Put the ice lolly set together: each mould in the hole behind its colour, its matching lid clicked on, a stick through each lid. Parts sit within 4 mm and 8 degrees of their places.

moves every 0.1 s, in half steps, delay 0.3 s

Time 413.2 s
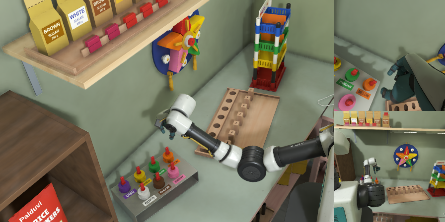C540 R470759519500600500437500578021t515522624i515572625m506544574r490540566l478539560e545752466

done
